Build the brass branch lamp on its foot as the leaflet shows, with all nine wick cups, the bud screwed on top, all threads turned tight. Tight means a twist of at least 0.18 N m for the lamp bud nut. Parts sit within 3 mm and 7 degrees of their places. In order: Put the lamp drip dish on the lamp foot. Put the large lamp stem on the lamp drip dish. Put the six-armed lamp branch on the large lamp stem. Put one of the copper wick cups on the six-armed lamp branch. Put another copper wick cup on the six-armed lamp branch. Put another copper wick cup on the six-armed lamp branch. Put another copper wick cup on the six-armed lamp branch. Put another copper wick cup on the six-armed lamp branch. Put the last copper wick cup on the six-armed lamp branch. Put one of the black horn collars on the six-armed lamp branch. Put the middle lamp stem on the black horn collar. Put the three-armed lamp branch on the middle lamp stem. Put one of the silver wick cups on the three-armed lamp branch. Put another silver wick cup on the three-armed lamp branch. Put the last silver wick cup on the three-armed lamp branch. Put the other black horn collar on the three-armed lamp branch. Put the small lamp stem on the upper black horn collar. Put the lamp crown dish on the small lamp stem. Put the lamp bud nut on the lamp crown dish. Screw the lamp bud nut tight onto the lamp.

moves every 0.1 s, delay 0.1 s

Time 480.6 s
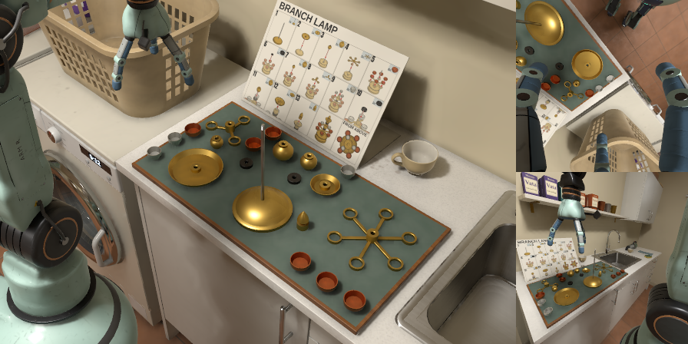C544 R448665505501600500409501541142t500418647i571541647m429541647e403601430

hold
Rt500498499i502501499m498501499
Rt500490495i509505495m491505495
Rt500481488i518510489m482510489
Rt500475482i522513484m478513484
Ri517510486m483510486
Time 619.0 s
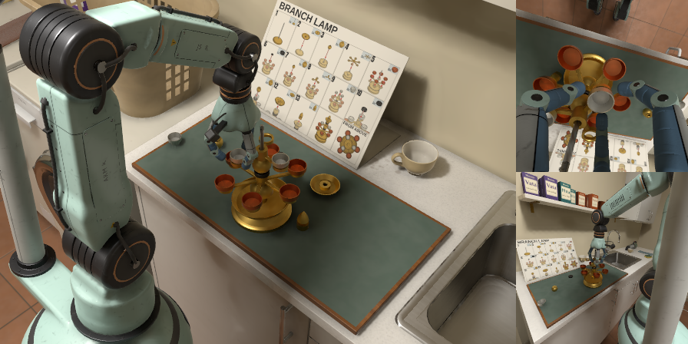C544 R491699480500600499448501585049t500467646i528516646m471516646e440601418

R491475513
R483476525500501500500
R477491534500502500500
R475508538500502501500
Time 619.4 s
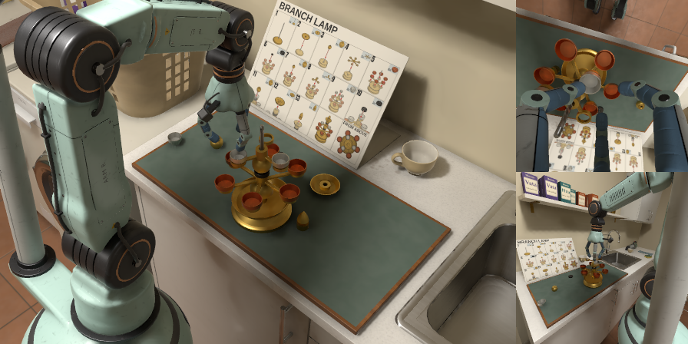C544 R487690485501600499448501586050t500467646i529516646m471516646e440601417

R475519537500502501500
R475525536501502501500
R475528534501502501500
R476529534501503500500
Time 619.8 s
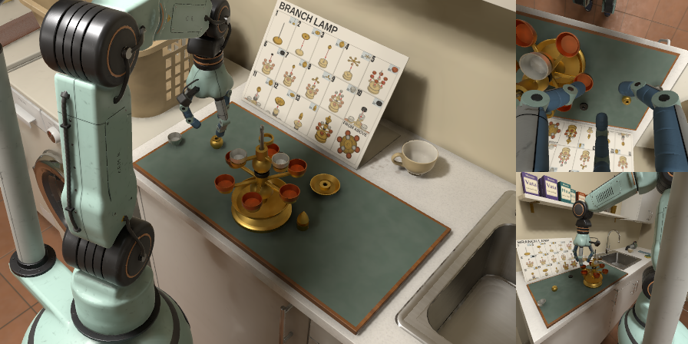C544 R476697502500600499451501587050t500467646i529516646m471516646e445602427

R477529534
R477530535501502501500
R477530534500502501500
R477529534501502500500
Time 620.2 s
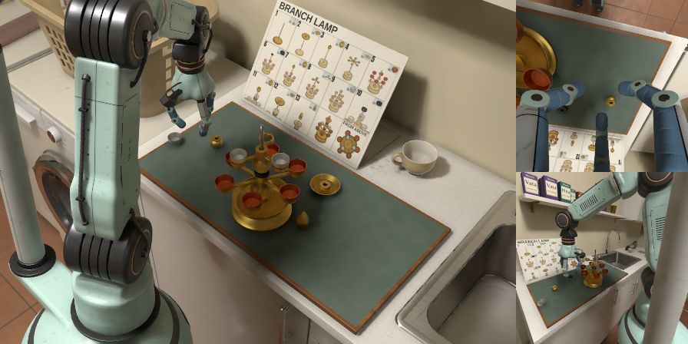C544 R464711519500600499454501589050t500467646i529516646m471516646e449607446

R476529534501502500500
R476529534501502500500
R478529534501502501500
R479527531501502501500
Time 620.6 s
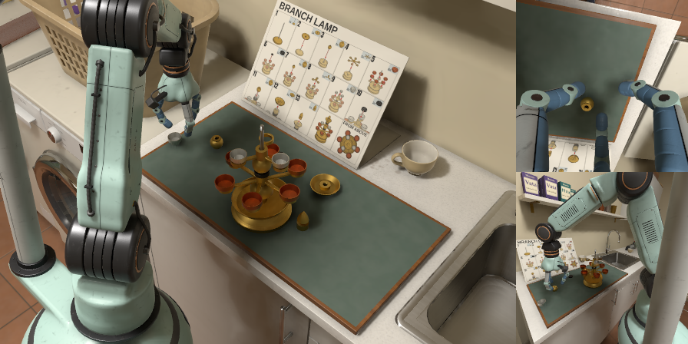C544 R454723534501600499457501590050t500467646i529516646m471516646e447615463

R483522525501502500500
R487515518
R493508509
R498503503
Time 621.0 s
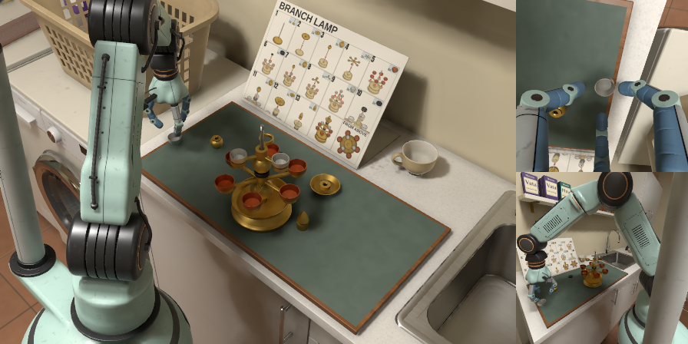C544 R447731543501600500459501591050t500467646i529516646m471516646e445620471

hold
hold
R500507500
R500515500
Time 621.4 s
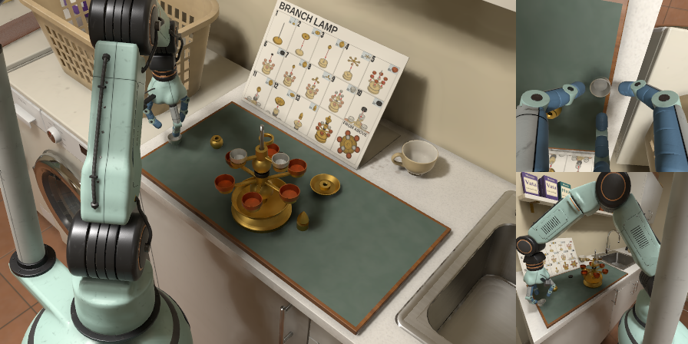C544 R447732544500600500459500591050t500467646i529516646m471516646e445621472

R500519500
R500519500t500505500i495497500m505498500
R500515500t500511500i490494500m510495500
R500510500t500511500
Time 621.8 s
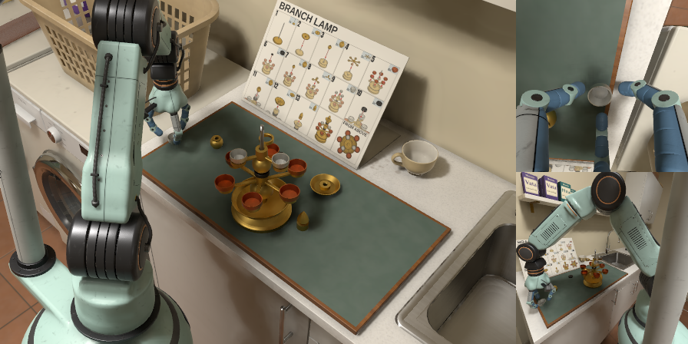C544 R447740544500600500459500591049t500468646i528516646m472516646e445623475

R500505499t500505500i496498500m504498500
Rt500502498i497498498m503498498
Rt500504497i494497496m507495496
Rt500506497i493496496m509494496
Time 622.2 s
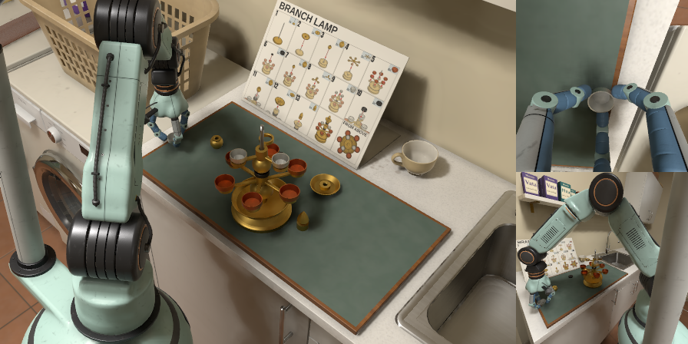C544 R447742544500600500459500591033t500476647i520511646m478514647e446624476

R500499500t500505499i495498499m506495498
R501492500i496498499m506496498
R502483499
R510474494
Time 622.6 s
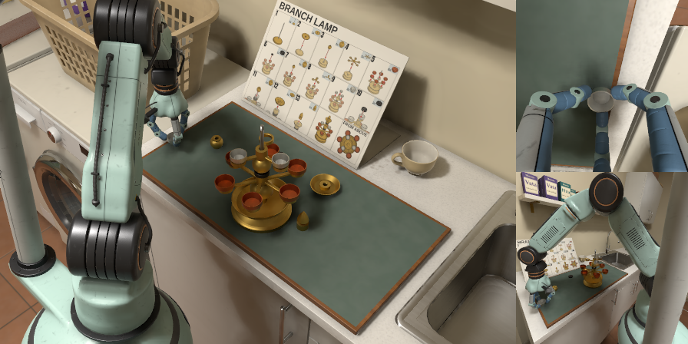C544 R447741544500600500459500591031t500476646i519511645m479513646e446624476

R520468489
R529467483t500505498i494497498m507495497
R535469480t500506497i493496497m508494496
R537470479t500507497i492496497m509494496
